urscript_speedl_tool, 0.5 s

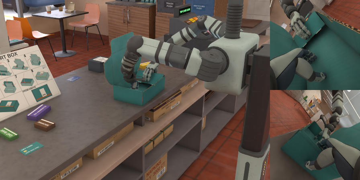R 83 668 1714, -15 96 -23, -53 -27 -80, 54, tips 13 11 105, 18 77 106, 3 78 105, -10 79 102. L -13 700 1598, -1 100 1, -23 1 -97, 50, tips 13 -7 104, 17 -70 105, 4 -70 105, -10 -71 102. Base. Camera 1654, -1 39 92, 100 2 0

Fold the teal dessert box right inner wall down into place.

speedl(in_tool([-0.001, -0.012, 0.016, 0.26, 0.00, 0.00]), a=5) # right
rq_move(127) # right
set_thumb([0.000, 0.011, -0.001]) # right
set_index([0.000, -0.010, 0.000]) # right
set_middle([0.000, -0.011, 0.000]) # right
set_ring([0.000, 0.000, 0.000]) # right
speedl(in_tool([0.000, 0.000, 0.000, 0.00, 0.00, 0.00]), a=5) # left
rq_move(100) # left
set_thumb([0.000, 0.000, 0.000]) # left
set_index([0.000, 0.000, 0.000]) # left
set_middle([0.000, 0.000, 0.000]) # left
set_ring([0.000, 0.000, 0.000]) # left
set_base([0.000, 0.000, 0.000])
